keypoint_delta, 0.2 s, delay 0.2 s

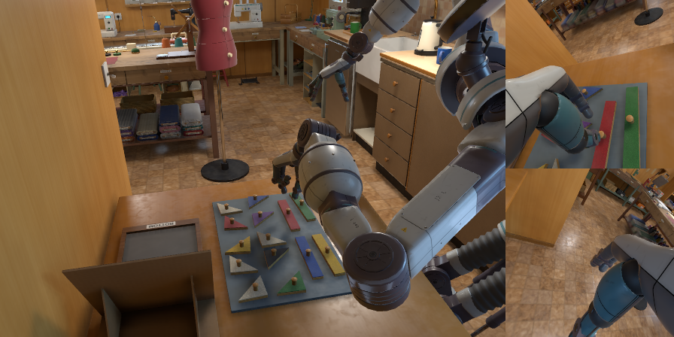R 307 514 1721, 0 100 0, -97 0 25, 119, tips 21 -14 152, 30 130 154, 6 130 155. L 90 639 1142, 1 100 1, 71 0 -70, 12, tips 21 -35 153, 23 -81 155, 8 -55 93. Base. Camera 738, -2 44 90, 100 4 0

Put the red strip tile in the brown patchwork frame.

R500500500t500500500i500500500 L508518497500499501501499501t500500500i500499500m500500500 B500500500
